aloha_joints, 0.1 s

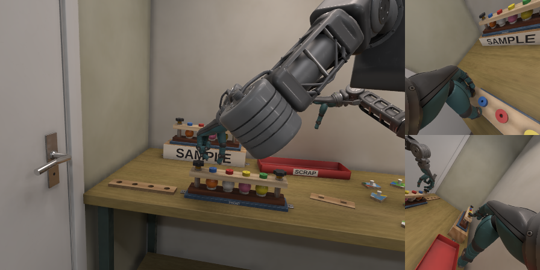R joints -29 2 30 139 72 -73 -54, 354 -261 1098, 38 32 -87, 67 55 49, 96, tips 15 -12 123, 21 106 124, 4 106 125, -13 107 122. L joints -1 54 -31 130 14 -74 59, 407 246 995, -4 0 -100, -99 -12 4, 39, tips 15 -15 124, 22 -80 125, 5 -58 117, -10 -40 66. Torso joints 528. Base. Camera -194 873 1263, 70 -68 -22, -68 -73 6
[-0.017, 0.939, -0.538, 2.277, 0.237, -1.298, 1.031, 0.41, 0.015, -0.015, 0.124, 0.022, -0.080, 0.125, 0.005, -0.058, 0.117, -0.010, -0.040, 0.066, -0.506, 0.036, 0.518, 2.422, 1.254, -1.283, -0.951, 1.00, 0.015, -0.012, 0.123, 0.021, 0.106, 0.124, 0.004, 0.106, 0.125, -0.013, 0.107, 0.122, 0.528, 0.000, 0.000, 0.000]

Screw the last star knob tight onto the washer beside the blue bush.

[0.031, 0.938, -0.514, 2.207, 0.298, -1.269, 0.984, 0.44, 0.016, -0.015, 0.124, 0.023, -0.079, 0.125, 0.006, -0.069, 0.122, -0.010, -0.040, 0.066, -0.508, 0.035, 0.519, 2.423, 1.255, -1.283, -0.952, 1.00, 0.015, -0.012, 0.123, 0.021, 0.106, 0.124, 0.004, 0.106, 0.125, -0.013, 0.107, 0.122, 0.528, 0.000, 0.000, 0.000]
